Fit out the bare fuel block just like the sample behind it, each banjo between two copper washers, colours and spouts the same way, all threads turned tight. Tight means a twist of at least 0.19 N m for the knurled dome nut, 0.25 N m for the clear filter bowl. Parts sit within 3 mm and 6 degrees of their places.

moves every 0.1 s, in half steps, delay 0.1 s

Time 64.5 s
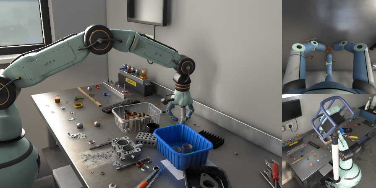C520 R544625503500600501497499600022t500481632i517510632m484510632e464534483

Rt500503500i496498500m504497500
Rt500504500i496498500m504497500
R500502500t500504500i496498500m505497500
Rt500501499i498499498m502499498
Rt500502497i495497496m505497496
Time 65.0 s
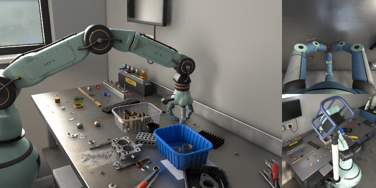C520 R544625503501600501497499600014t500485633i513508633m487508634e464534483

R500502500m505497495
hold
Ri495498497m505497497
hold
hold
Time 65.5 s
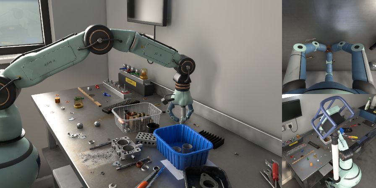C520 R544625503500600501497499600014t500484632i513507633m487507633e464534483

R500490500
R498478500
R496454504
R493434507
R484416523
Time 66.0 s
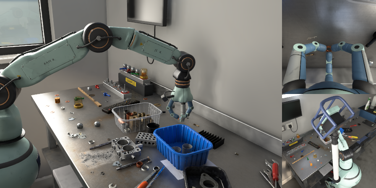C520 R543620504500600501497499600014t500484632i513507633m487507633e462531483

R470414537
R454426556
R443444571
R438466580
R436484584
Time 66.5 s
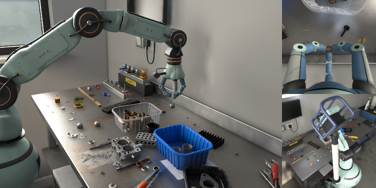C520 R534599516501600501497499600014t500484632i513507633m487507633e453519487

R434494584
R431498586
R431500588
R433500586
R431500586
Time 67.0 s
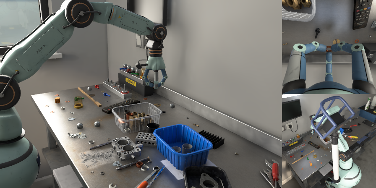C520 R516597539501600500497500600014t500484632i513507633m487507633e443512496

R431500588
R433500586
R434500584
R431500588502500502500
R431500586
